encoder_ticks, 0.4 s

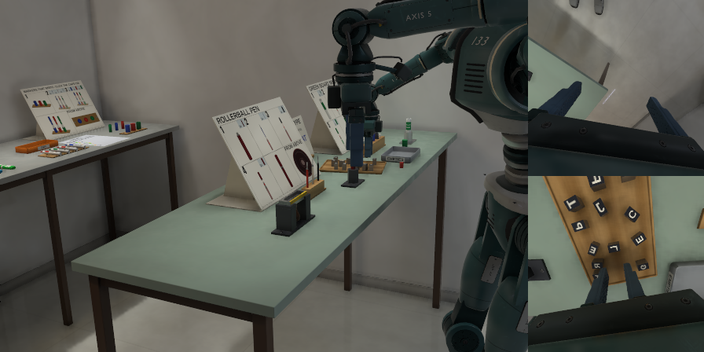R joints 67 94 -98 83 -84 59 1, 299 -614 58, 1 0 -100, -24 -97 0, 27. L joints -26 118 25 101 114 -82 21, 419 407 306, 0 0 -100, 0 100 0, 110. Torso joints 494. Base. Camera 487 1412 543, 9 -96 -27, -100 -8 -4
2808,3115,936,2995,1091,2722,2063,27,1753,3396,2328,3193,3349,1120,2289,110,494,0,0,2048

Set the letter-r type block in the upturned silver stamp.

2798,3119,958,3011,1084,2734,1748,27,1753,3396,2328,3193,3350,1120,2289,110,494,0,0,2048
